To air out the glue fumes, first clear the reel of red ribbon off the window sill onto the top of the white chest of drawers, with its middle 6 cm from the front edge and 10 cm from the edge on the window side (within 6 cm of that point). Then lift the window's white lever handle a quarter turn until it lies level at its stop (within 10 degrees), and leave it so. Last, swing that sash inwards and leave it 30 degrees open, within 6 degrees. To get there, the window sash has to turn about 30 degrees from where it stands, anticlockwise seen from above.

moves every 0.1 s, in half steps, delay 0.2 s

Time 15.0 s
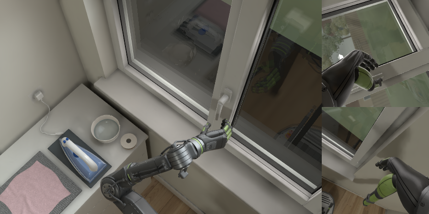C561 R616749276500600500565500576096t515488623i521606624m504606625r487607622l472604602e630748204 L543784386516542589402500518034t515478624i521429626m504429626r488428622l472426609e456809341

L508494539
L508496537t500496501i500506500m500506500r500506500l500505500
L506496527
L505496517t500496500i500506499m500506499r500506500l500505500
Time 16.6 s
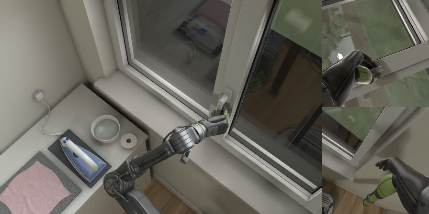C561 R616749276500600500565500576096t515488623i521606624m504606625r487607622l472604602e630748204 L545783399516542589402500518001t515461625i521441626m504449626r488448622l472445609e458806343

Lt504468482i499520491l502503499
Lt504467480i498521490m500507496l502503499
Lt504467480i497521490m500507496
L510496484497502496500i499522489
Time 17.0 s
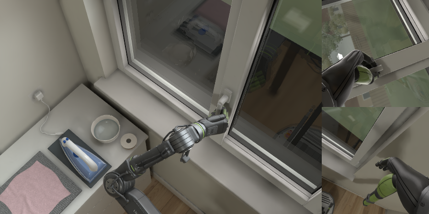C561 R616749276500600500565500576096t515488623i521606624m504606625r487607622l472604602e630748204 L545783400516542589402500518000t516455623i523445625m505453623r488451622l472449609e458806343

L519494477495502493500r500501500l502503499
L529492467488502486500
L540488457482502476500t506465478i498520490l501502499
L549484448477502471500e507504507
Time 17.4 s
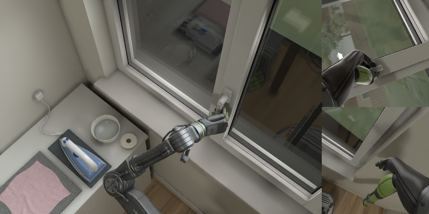C561 R616749277500600500565500576096t515488623i521606624m504606625r487607622l472604602e630748204 L545784400517544588402502518000t515455622i521446624m503455622r488452622l472449609e458805343

L556478441475502469500e507502507
L556472441475504467500
L552466444475504467500
L547462448475502467500
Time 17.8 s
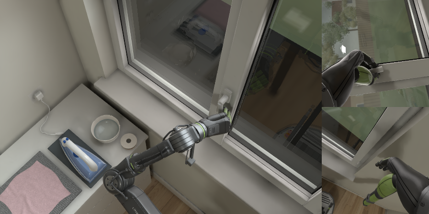C561 R615749277500600500565500576096t515488623i521606624m504606625r487607622l472604602e631749203 L550783396524554581404523514000t515458623i522449624m504456622r488452622l474450609e460805344

L543460451477502469500
L539456453477504469500
L534452456477502467500
L532448459477502467500
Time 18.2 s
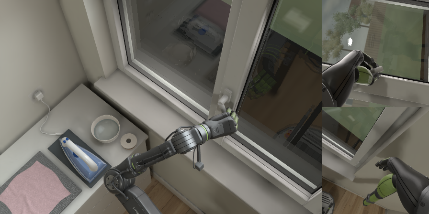C561 R616749276500600500565500576096t515488623i521606624m504606625r487607622l472604602e631749203 L555781391536561571410544508000t516459623i522449624m504457621r488452622l473451608e460805344

L530444461477502467500
L527442463477502467500
L523440464479502467500
L519438467479502467500
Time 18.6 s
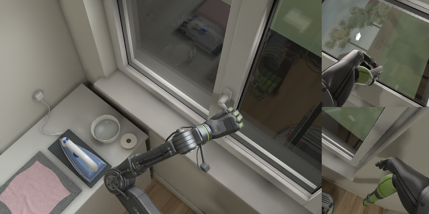C561 R616749277500600500565500576096t515488623i521606624m504606625r487607622l472604602e631749203 L560777387550563559422563498000t516459623i522449624m504457621r488452622l473451608e460805344

L515436469477500467500
L512432474477500467500
L510430476479502467500
L505432479479502467500
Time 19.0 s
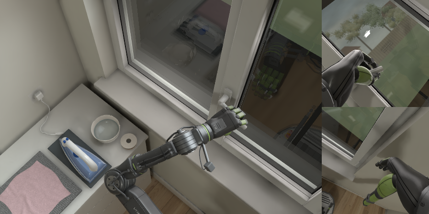C561 R616749277500600500565500576096t515488623i521606624m504606625r487607622l472604602e631749203 L564770384566560546440578483000t516459623i522449624m504457621r488452622l473451608e460805344

L502434484479500467500
L500438486484500472500
L498444486488500478500
L492440485494500485500
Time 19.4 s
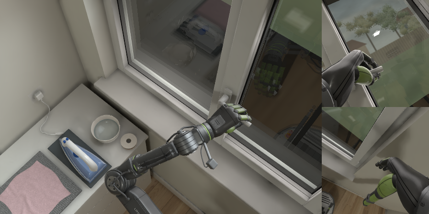C561 R616749276500600500565500576096t515488623i521606624m504606625r487607622l472604602e631749203 L565764383577553536456584469000t516459623i522450623m504457621r488452622l473451608e460805344

hold
Li497515492
hold
hold
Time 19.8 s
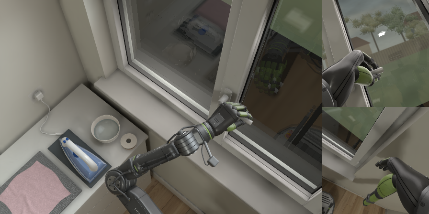C561 R616749277500600500565500576096t515488623i521606624m504606625r487607622l472604602e630748204 L566760383582548532466585460000t515462624i522452623m504458621r488452622l473451608e460804344

L487460480504500497500
L482466472502498498500
L474472460500494498500
L467478446496490501500
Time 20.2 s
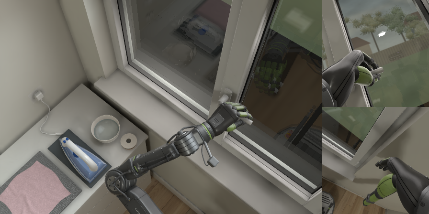C561 R616749277500600500565500576096t515488623i521606624m504606625r487607622l472604602e630748204 L566760383582548533466585460000t515462624i522451623m504458620r488452622l473451608e460805344

L461480433495486505500
R498498490 L460480427493484507500
L464486425491482507500e498494498
L468486424489480508500e504482501
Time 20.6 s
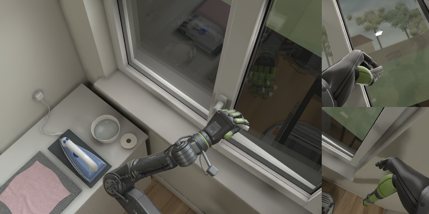C561 R616749276500600500565500576096t515488623i521606624m504606625r487607622l472604602e630748203 L561761376578550537468583455000t515459623i522449624m504457621r488452622l473451608e457806342

L470484424487478508500e511468504
L472482421485478508500e512454502
R499498494 L473482419485478508500
L475482417487478508500
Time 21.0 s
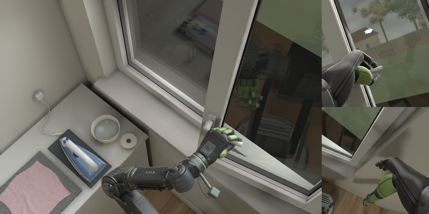C561 R616749276500600500565500576096t515488623i521606624m504606625r487607622l472604602e630748204 L554761361570557544472578444000t515458623i522449624m504457621r488452622l473451608e458803341

L480482420489480506500
L482480426489482506500
L486480437488484504500
L488480447488488504500
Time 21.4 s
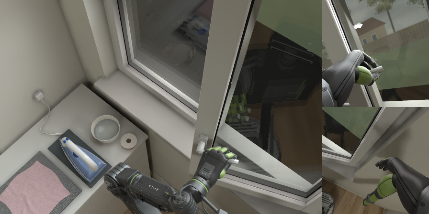C561 R616749276500600500565500576096t515488623i521606624m504606625r487607622l472604602e630748204 L549762346560564548479571432000t515458623i522449624m504457621r488452622l473451608e461790340

L490478461492492503500
L492478473494494503500
L493478483
hold
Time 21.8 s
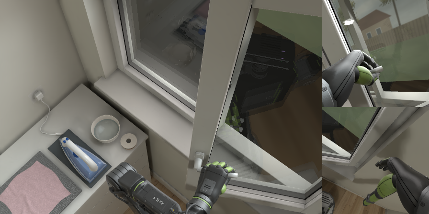C561 R616749276500600500565500576096t515488623i521606624m504606625r487607622l472604602e630748204 L548762336554568550484566426000t515459623i522450624m504457621r488452622l473451608e465780337

hold
L497488494t504470485i498513494m501502499e493498491
L497488492t501489496i499504498m500501500e488498488
L496486490t500501500i499499500m500499500r500499500l500499500e492494489
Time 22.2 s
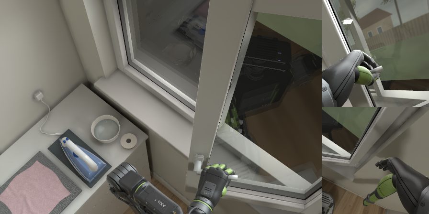C561 R616749277500600500565500576096t515488623i521606624m504606625r487607622l472604602e630748204 L548762335552569550485565426000t515459623i522450624m504457621r488452622l473451608e466778336

Lt498503500i497497500m499496500r500496500l500497500e495494491
L499490494t499502499i500495500m499494500r500494500l499495500
L499494496t501512499i500483501m498481503r500482500l499483501
L499494494t501514499i498478500m499476504r500479500l499480501
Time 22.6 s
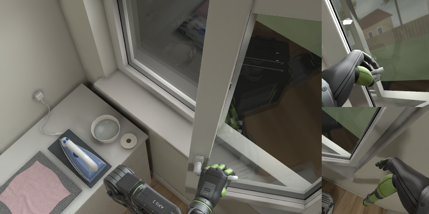C561 R616749276500600500565500576096t515488623i521606624m504606625r487607622l472604602e630748204 L547760334553568550486565426000t514466625i523447624m504456621r488451621l474450608e464777334

L500490488t501514499i498485501m500483503r499484501
L499482482t500504500i498496500m500489501r500494500l500491500
L497472478t500498501m501496501r500498500e496478476
L495458479i500502500e493476469
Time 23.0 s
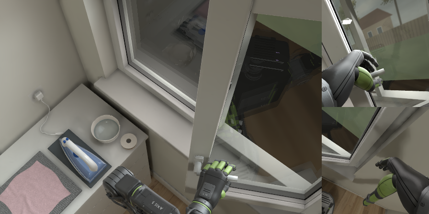C561 R616749276500600500565500576096t515488623i521606624m504606625r487607622l472604602e630748204 L547759333553569549485565425031t515478624i522428625m502435624r487432622l472432609e464776332

L491448483m501499500e493474465
L488440490
L487438496
L492450499
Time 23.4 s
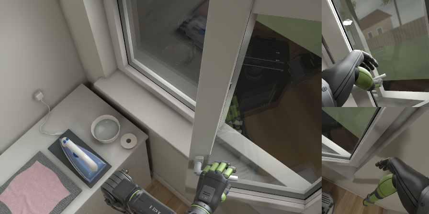C561 R616749276500600500565500576096t515488623i521606624m504606625r487607622l472604602e630748204 L545750329552570549485564425035t515479625i521428625m503429626r487428622l472426609e463771327

L496466501
L500482500
hold
hold
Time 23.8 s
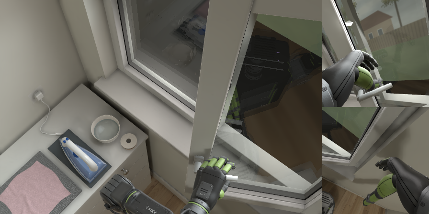C561 R616749276500600500565500576096t515488623i521606624m504606625r487607622l472604602e630748204 L543740328552570549484564425035t515478625i521428625m503428625r487428622l472426609e464767323

hold
L500498500
hold
L502498500
hold
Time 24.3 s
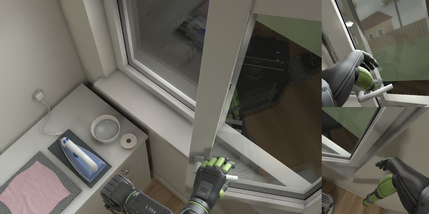C561 R616749276500600500565500576096t515488623i521606624m504606625r487607622l472604602e630748204 L543739328552570549485564425035t515478625i521428625m503428625r487428622l472426609e464767323

hold
hold
hold
hold
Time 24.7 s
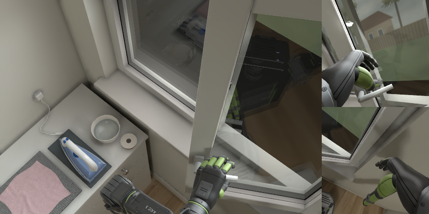C561 R616749276500600500565500576096t515488623i521606624m504606625r487607622l472604602e630748204 L543739328553570549485564425035t515478625i521428625m503428625r487428622l472426609e464767323

hold
hold
hold
hold
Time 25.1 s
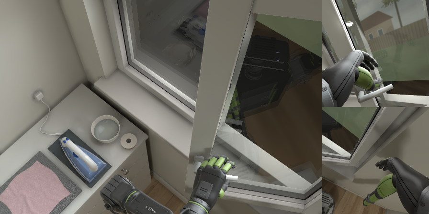C561 R616749276500600500565500576096t515488623i521606624m504606625r487607622l472604602e630748204 L543739328553570549485564425035t515478625i521428625m503428625r487428622l472426609e464767323

done
